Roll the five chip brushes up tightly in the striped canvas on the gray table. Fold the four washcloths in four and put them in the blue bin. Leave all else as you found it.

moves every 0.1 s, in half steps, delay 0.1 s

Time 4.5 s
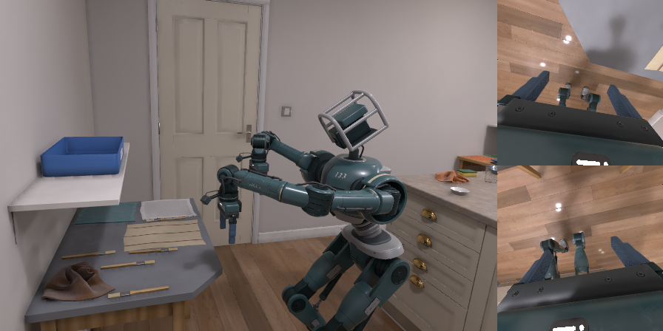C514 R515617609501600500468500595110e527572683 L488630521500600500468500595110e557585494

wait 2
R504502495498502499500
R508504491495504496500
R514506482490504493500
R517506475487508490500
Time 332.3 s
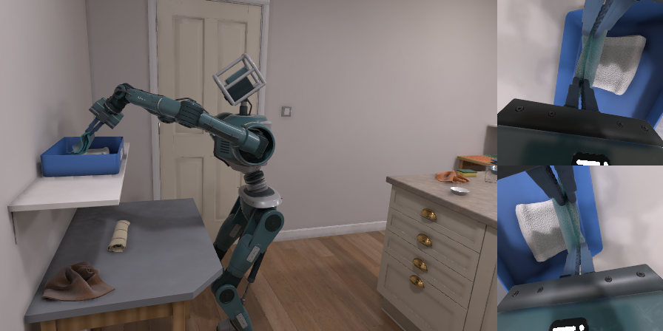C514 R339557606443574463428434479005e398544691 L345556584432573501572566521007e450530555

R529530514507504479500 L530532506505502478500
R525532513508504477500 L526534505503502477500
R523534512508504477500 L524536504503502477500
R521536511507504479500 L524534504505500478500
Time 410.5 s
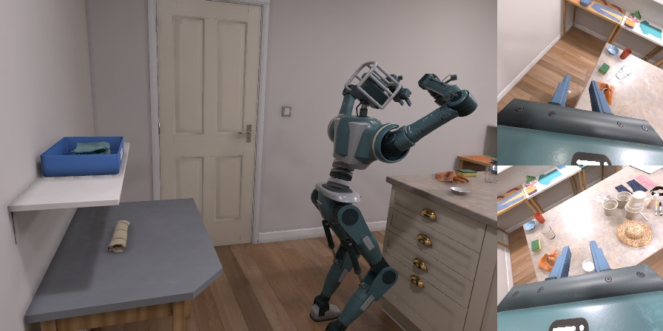C514 R760523663582557493491500400037e713512592 L734523759567557547557500418036e661510794

B529518506
B520513504
B511507502
hold
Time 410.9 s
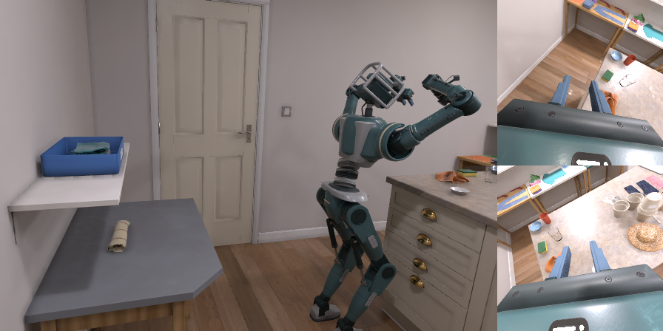C514 R769523675582557494493500400037e725512605 L742523770566557548558500419036e669510805

hold
hold
hold
hold
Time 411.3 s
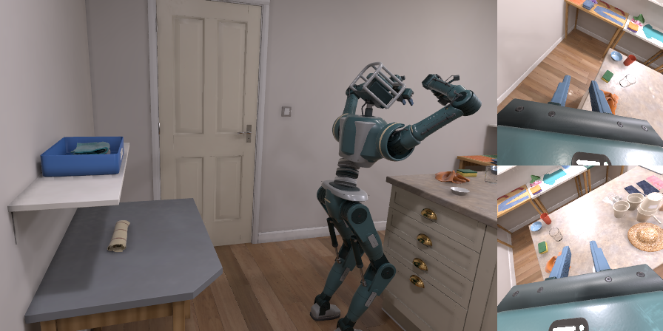C514 R769523675582557494493500400037e726512605 L742523770567557548558500419036e670510806

R500512504498488506500 L512522497498508506500
R501526507498478510500 L525544491495518511500
R505534509496474514500 L534554491495522513500
R504532510496472514500 L534554491495522513500
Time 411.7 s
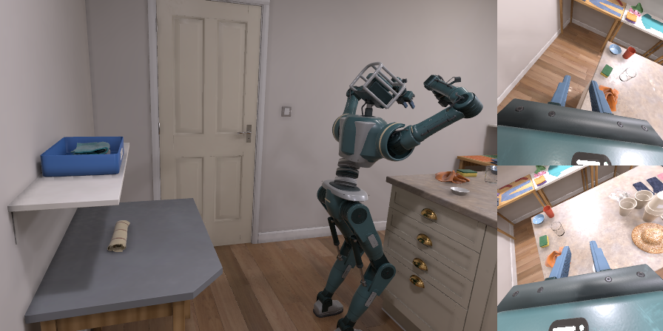C514 R769527676579561502503499400037e726514603 L746529769567562541551501414036e671513808

R502530510496472514500 L530552491495522513500
R501530507497472512500 L528552490495522511500
R501532509497474512500 L530552491495522511500e510524513
R501532509496474514500 L531552489495522513500
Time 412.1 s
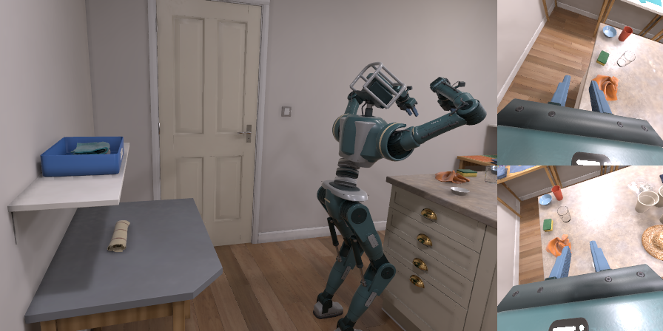C514 R770533678571569516524498403037e728521599 L752540767567569528537502407036e675519811

R501530509496472514500 L530552491495522513500
R501530507496472514500 L530552491495522513500
R501530507497474512500 L530552491495522513500
R501530509497474512500 L529554488495522513500
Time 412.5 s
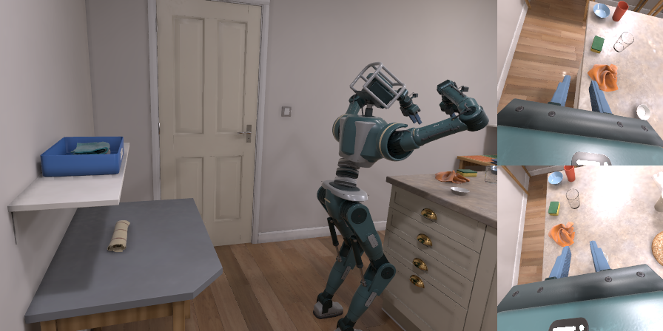C514 R770540680559576527543499410037e730526596 L759552765563576515521501402036e678525814

R501532509493472512500e504514495 L531556489497520512500
R502534510487470510500 L535556489500520511500
R502534510484470506500 L538558488500520511500e527518494
R502536510484470506500 L536560487500520511500
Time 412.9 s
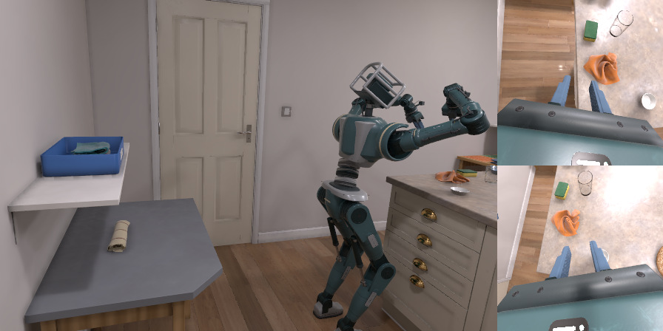C514 R770547681546582533561497421037e731530594 L766564762558582504506501400036e683530814

R502536510486470507500 L534558486500520511500
R501536509486470507500 L535558489502520512500
R502534510486470507500 L536558487502520510500
R503534508486470507500 L536558487501520509500
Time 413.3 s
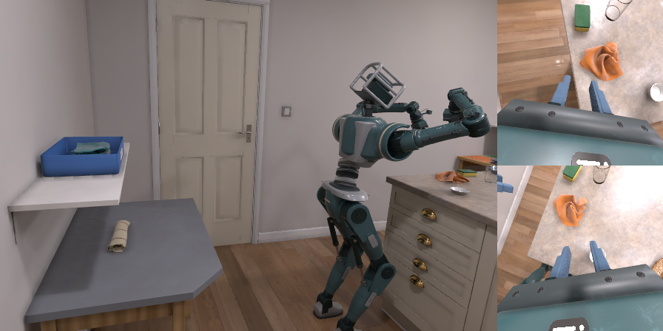C514 R770555684534588533578493437037e734533596 L774576760551586497491501400036e690535812

R501534507486470507500 L533558488500520511500
R501534507484470506500 L533556488500520511500
R503534508484470506500 L536556487502520512500e534520477
R501534507486470507500 L535556489502520510500
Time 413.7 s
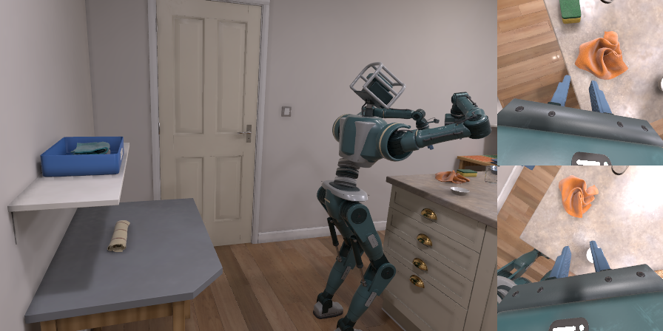C514 R771562685522593530590492457037e738535600 L781589757543590490476500403036e697542809

R500528504490470504500e510504513 L531550489501516507500
R501522503492470499500e505504504 L524542490501512507500
R499516502493468495500 L523536492503512508500
R499518502493468495500 L523536492504512506500
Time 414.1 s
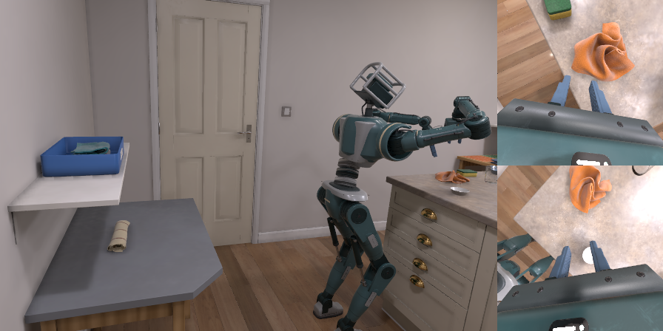C514 R771568686514595527597491479037e740536602 L787599755535593487465500406036e704546803

R499520502495468496500 L524538490504512506500
R500518504495468496500 L523536492502510505500
R499518502493468495500 L523536492501510507500
R499518502493468495500 L523538492503510508500
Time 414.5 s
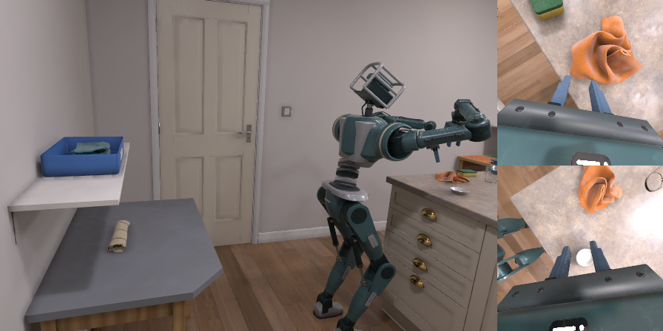C514 R771572687510596526599488504037e742539603 L792607753530594486457500410036e710551798

R499518502495470496500 L523538492504512506500
R501516503495472496500 L520534493502510505500
R499510502496482498500 L512520497501506503500
R500504500 L505508498
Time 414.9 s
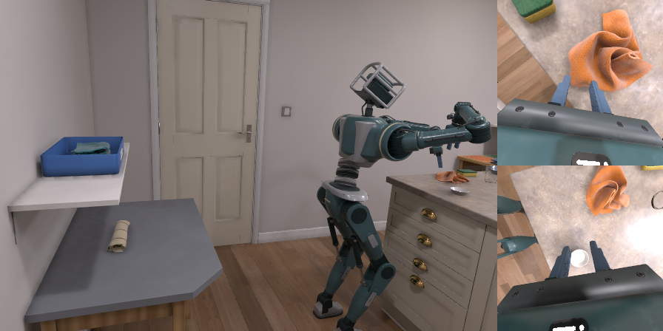C514 R771576687508597524596486526037e743541604 L797614752524596486450499413036e715556791

hold
R500500500500500500500
L500502500
L504518500
L508538497
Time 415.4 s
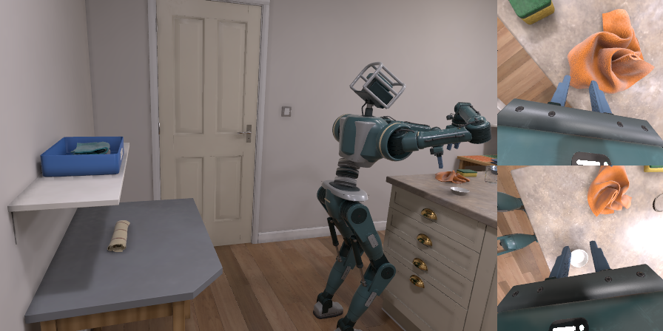C514 R771576687507597524595486527037e744541605 L797615752524596486450500414036e716557790

L509548493
L509544493e510520482
L506532496e507510490
L501518498
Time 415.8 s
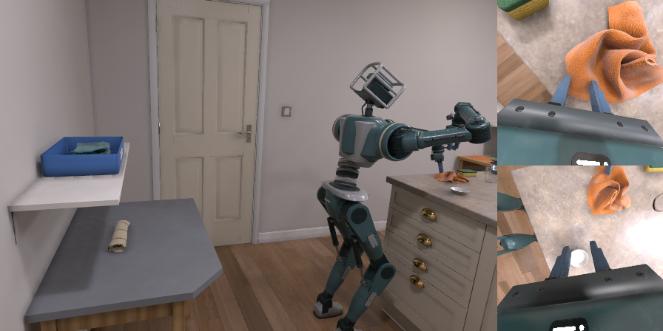C514 R771576687507597524595486527037e744541605 L799624751524596486450500414036e717561787

L500514500
L500514500
L500514500
L500518500
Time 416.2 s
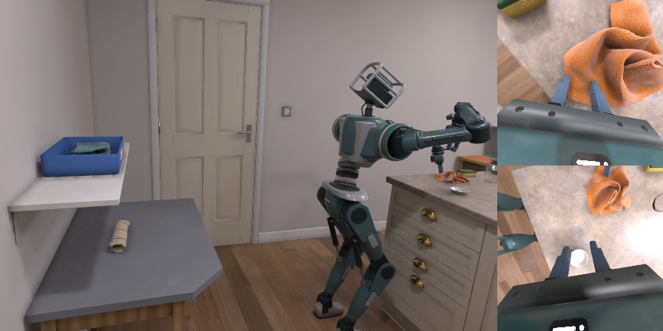C514 R770576687507597524595486527037e744541605 L799626751525596486450500414036e718562786

L500518500
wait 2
L500512500
L500506500499500502496
L500506500
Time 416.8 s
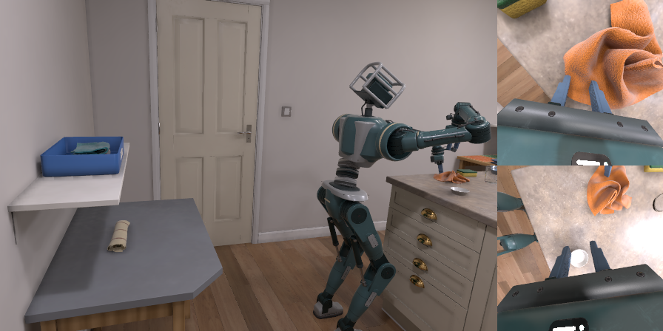C514 R770576687507597524595486527037e744541605 L799626751525596486450501413036e718563786

L498506499
hold
hold
L498506499499500502494
hold
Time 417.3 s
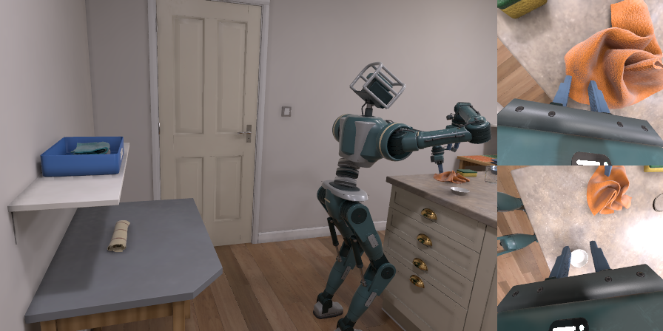C514 R770576687507597524595486527037e744541605 L799626751525596486450501413028e718562786

hold
hold
L498506499499500502495
hold
hold
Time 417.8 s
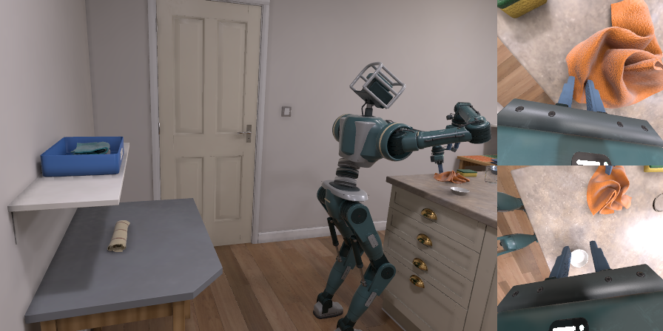C514 R770576687507597524595486527037e744541605 L799626751524596486450500413022e718562786

hold
L498506499499502502494
hold
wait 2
L499506497500500500494
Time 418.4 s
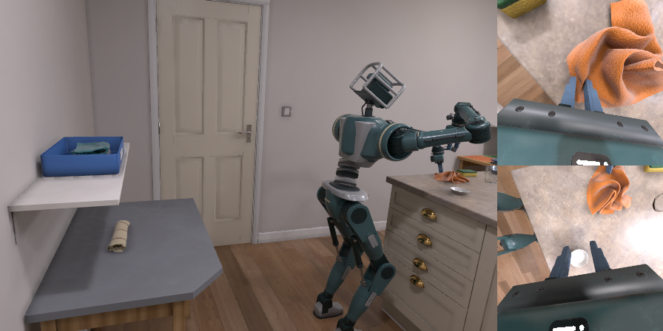C514 R770576687507597524595486527037e744541605 L799626751524596486449500414016e718563786

hold
hold
L500506500
L500506500499500502496
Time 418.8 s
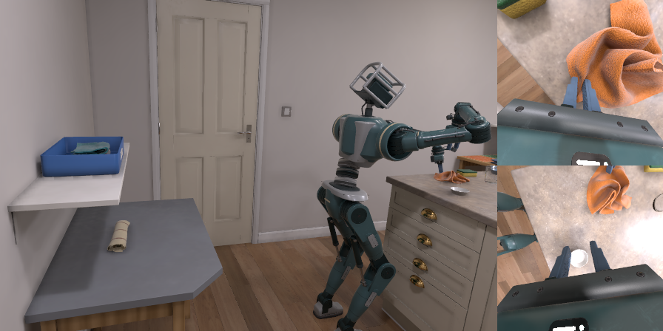C514 R770576687507597524595486527037e744541605 L799626751524596486449500414012e718563786

hold
hold
hold
L498506499500500500497
hold
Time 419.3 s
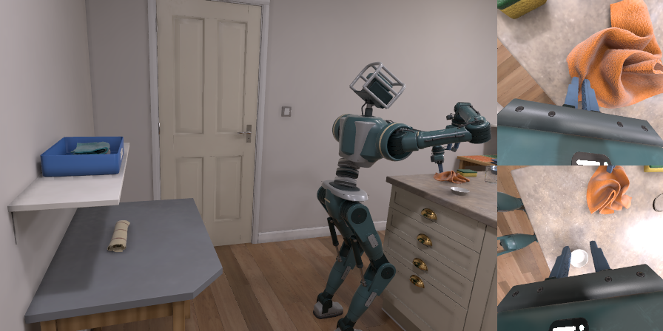C514 R770576687507597524595486527037e744541605 L800626751524596486450500414007e718563786

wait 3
L500506500
L494500499499498502500
L486490496499496502497
L480480496
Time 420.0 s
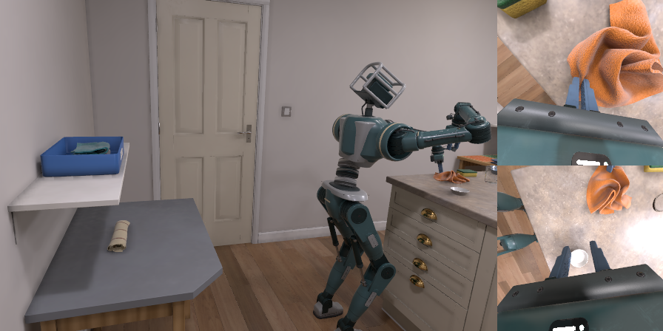C514 R770576687507597524595486527037e744541605 L799625751524596486450500413006e718562787

L478474495500496500504
L482478497500496500500
L490490498
hold
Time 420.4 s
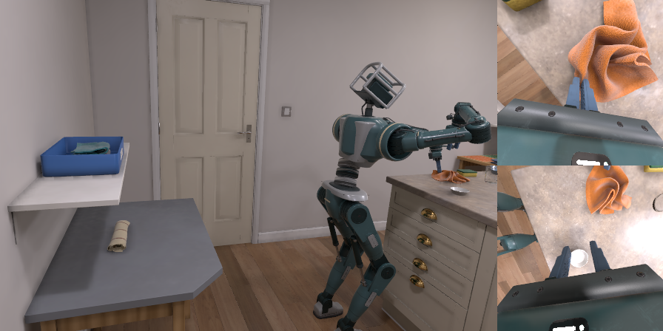C514 R770576687507597524595486527037e744541605 L795621750524596487452500412005e716559790

hold
hold
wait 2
L475496492501490503500
L451490483502480505500e488474519
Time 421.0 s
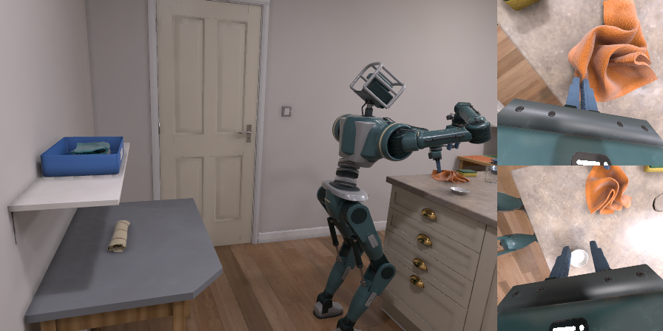C514 R771576687507597524595486527037e744541605 L794621749524596487453500412005e715559791

L440486479504478506500e486466518
Re496494498 L440488479504478506500e487472516
L440490479501478507500e487476514
L441490481501478507500
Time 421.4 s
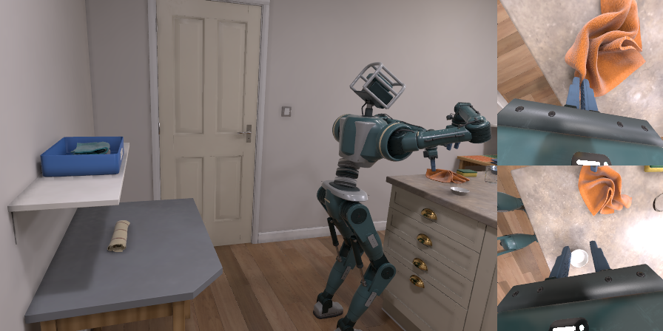C514 R771576687507597524595486527037e743541605 L781618745522597493468500405005e713553795

L449492483502476505500
L458496482500472504500
L462498482500470504500
L462498482500472504500
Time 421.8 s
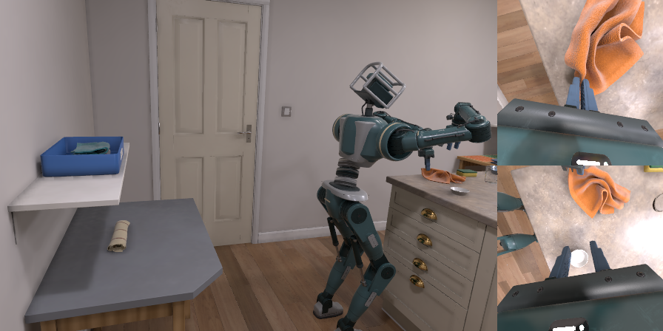C514 R771576687507597524595486527037e743540604 L771617741520598497486500401005e711549796

L462498482500472504500
L462498482500472504500
L462496482500472504500e501484494
L462496482498472504500e501484492
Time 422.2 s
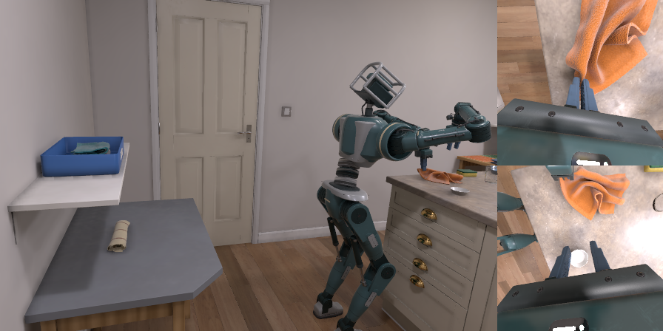C514 R771576687507597524595486527037e743540604 L763616737517599501507500400005e711547795

L462498482498472504500e501486494
L460498483500472504500
L458498480499474506500
L459500478498474506500
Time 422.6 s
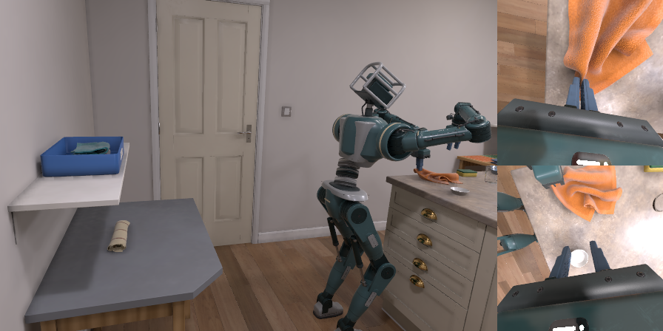C514 R771576687507597524595486527037e743540604 L754616733513599504527500404005e711544794

L458500480498476506500
L457500479498476504500
L457500479498476504500
L457500478498476506500
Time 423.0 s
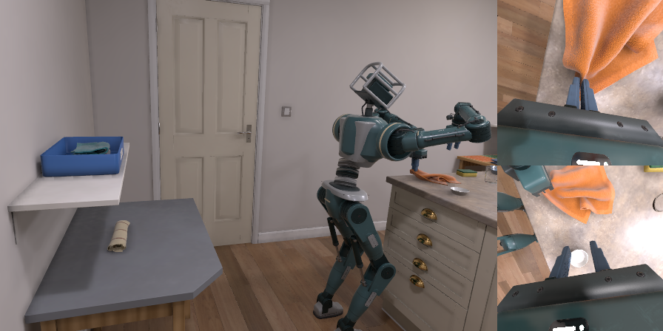C514 R771576687507597524595486527037e743540604 L745616729510599504544500410005e712543793

L459500478498476506500e504492491
L460500481498478504500e503488488
L474500489499486502500
L491500496
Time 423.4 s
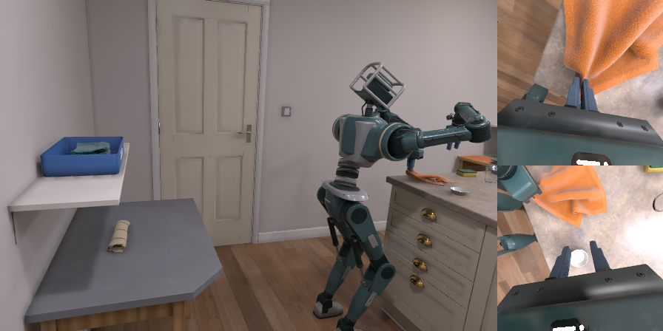C514 R770576687507597524595486527037e743540604 L737616724506600504558500419005e712541791

hold
hold
hold
hold
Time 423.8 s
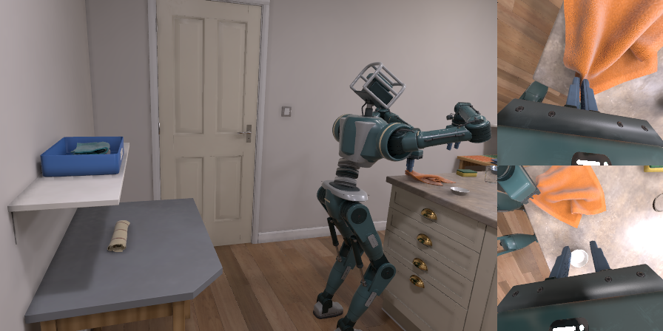C514 R771576687507597524595486527037e743540604 L736616724506600504559500419005e712541790

hold
R499530508496488500497
R497560516493476501494
R498574521491472501500
R500572520491472501495
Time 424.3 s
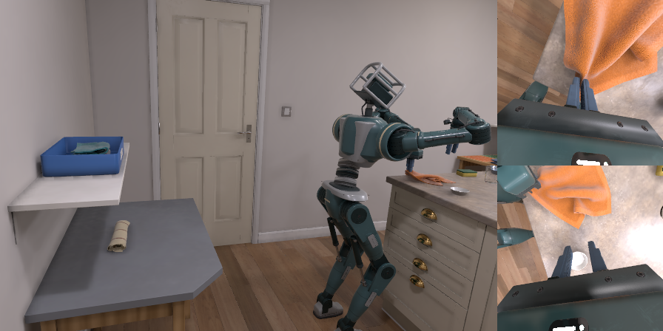C514 R770584689504598521592488538031e745543606 L736616724506600504559500419005e712541790

R498572519490472502500
R498572519490472502497e518520529
R500572522491472501500e517520531
R500568520491472501500e516522533
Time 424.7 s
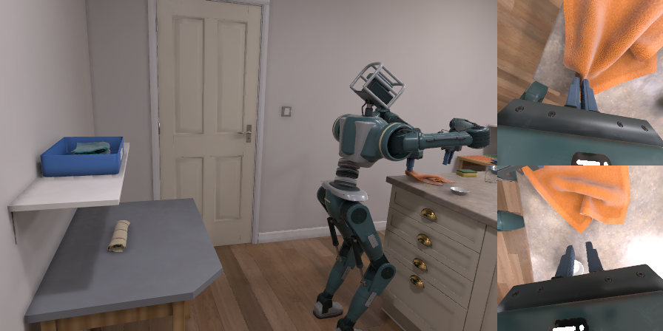C514 R770599693499599514582493557023e749548612 L736616724506600504559500419005e712541790

R499564517492474499500e515522532
R500556515493478497496
R501552513491480496500
R501552513489482495500
